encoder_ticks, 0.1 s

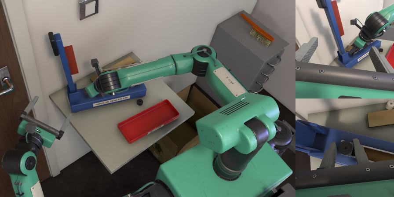R joints 87 7 -95 85 -128 72 74, 684 104 94, 58 12 -81, 21 -98 0, 36. L joints 13 35 23 127 91 -67 139, 527 315 293, 67 -74 -7, -72 -62 -31, 110. Torso joints 566. Base. Camera -94 466 1216, 45 -40 -80, -53 -84 12
3036,2128,967,3019,597,2866,2892,36,2196,2449,2309,3488,3089,1285,3625,110,566,0,0,2048

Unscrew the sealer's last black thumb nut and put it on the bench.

3040,2049,965,2943,588,3022,3112,36,2201,2452,2307,3488,3088,1285,3631,110,562,0,0,2048
